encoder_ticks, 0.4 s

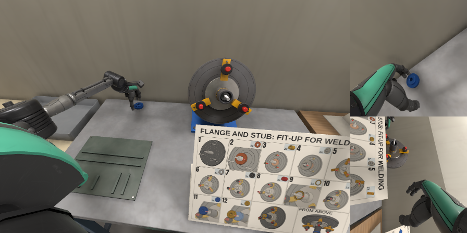R joints 29 82 -21 118 87 -29 -47, 536 -278 310, 75 -5 -66, 34 88 32, 62, tips 15 8 124, 24 85 126, 6 86 125, -10 40 65, -22 39 59. L joints 46 62 -46 63 59 -48 21, 566 547 49, -1 -1 -100, -94 -35 1, 74, tips 15 -3 124, 24 -92 126, 6 -91 125, -10 -40 66, -22 -39 59. Torso joints 341. Base. Head 28 40. Camera 92 40 539, 65 36 -67, 47 -88 -2
2384,2981,1810,3391,3043,1724,1515,62,15,8,124,24,85,126,6,86,125,-10,40,65,-22,39,59,2572,2751,1523,2770,2722,1507,2286,74,15,-3,124,24,-92,126,6,-91,125,-10,-40,66,-22,-39,59,341,0,0,2048,2367,2504

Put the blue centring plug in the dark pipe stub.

2384,2980,1810,3390,3042,1723,1515,63,15,7,124,24,85,125,6,86,126,-10,40,65,-21,39,59,2576,2742,1523,2755,2724,1509,2276,74,15,-2,124,24,-92,126,6,-92,125,-10,-40,66,-21,-39,59,341,0,0,2048,2367,2504
